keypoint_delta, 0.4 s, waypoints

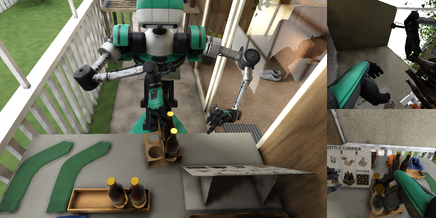R 42 623 520, 51 85 -14, -27 1 -96, 21, tips 15 29 124, 24 65 125, 6 65 124, -10 43 56, -22 42 51. L 219 647 481, -68 16 -72, 20 98 3, 57, tips 15 -10 124, 21 -83 126, 4 -83 125, -13 -83 122, -28 -85 109. Base. Camera 865, 2 74 67, 100 -3 0

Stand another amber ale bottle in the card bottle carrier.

R498530500499498486506498514t504519494i498489497m500493497r500499500l500500500 L500502501500501499499492499t500500500i500500500m500500500r500500500l500500500 B500500500
